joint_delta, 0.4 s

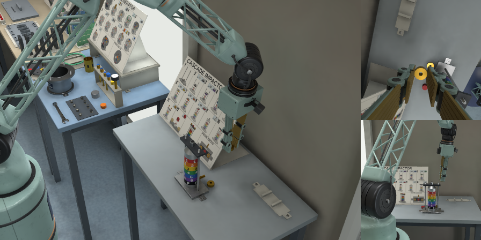R joints 25 35 98 6 51 -130, 734 -303 1068, -1 10 -99, -98 -18 -1, 26. Torso joints 152. Camera 6 -1200 2047, 40 68 -61, 86 -51 0

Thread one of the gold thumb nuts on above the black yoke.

R497469528479521331494
